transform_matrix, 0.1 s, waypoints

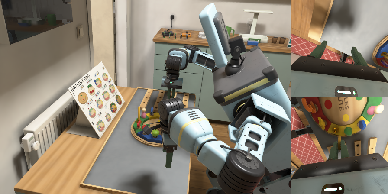R 437 -132 152, 1 0 -100, 100 1 1, 10. L 391 353 150, 0 1 -100, 26 -96 -1, 80. Base. Camera 331 1111 781, 18 -88 -45, -98 -21 3
right matrix: -0.012 1.000 0.006 0.437 1.000 0.012 -0.004 -0.132 -0.004 0.006 -1.000 0.152; gripper: 0.010
left matrix: 0.964 0.265 -0.004 0.391 0.265 -0.964 0.007 0.353 -0.002 -0.007 -1.000 0.150; gripper: 0.080
base: 0.000 0.000 0.000

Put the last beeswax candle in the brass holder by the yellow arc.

right matrix: -0.003 1.000 -0.005 0.425 1.000 0.003 0.003 -0.112 0.003 -0.005 -1.000 0.151; gripper: 0.000
left matrix: 0.964 0.265 -0.004 0.391 0.265 -0.964 0.006 0.353 -0.002 -0.007 -1.000 0.150
